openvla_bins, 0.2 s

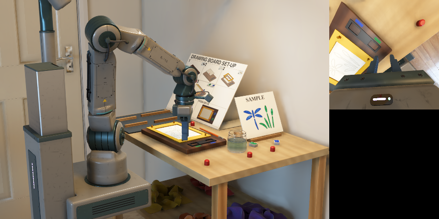R 75 94 1850, 1 96 27, -12 27 -96, 33. Base. Camera 631, -1 -97 -25

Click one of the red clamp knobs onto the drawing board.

145 136 98 127 81 117 76 128 128 128
